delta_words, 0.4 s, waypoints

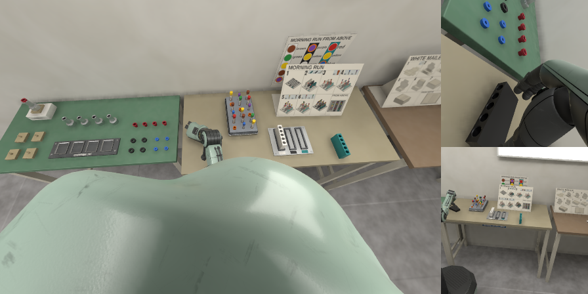R -113 793 456, 19 89 42, -90 -2 44, 110, tips 19 -8 149, 27 121 150, 5 121 150, -16 121 145. Base. Camera 853, 0 90 43, 100 0 0

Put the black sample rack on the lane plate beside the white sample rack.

R left 11 down 2 away 7 tipaway 3 ccw 1 tipright 1 open 6t500486494i500513494m500514495r500513495 B500500500
